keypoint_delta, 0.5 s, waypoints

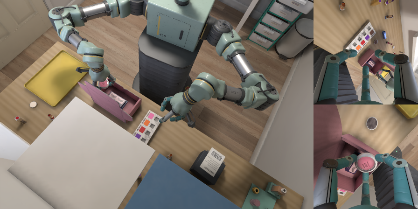R -208 926 491, -1 100 0, 52 0 86, 50, tips 0 -32 146, 29 17 146, -29 17 146. L 96 803 280, -47 87 -16, -55 -43 -71, 50, tips 0 33 147, 28 -17 147, -28 -16 147. Base. Camera 1035, 7 92 38, 100 -7 0

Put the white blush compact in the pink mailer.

R562544452507499512495499485t500510497i486492495m514492495 L500500500503501504498497498t500500500i500500500m500500500 B500500500
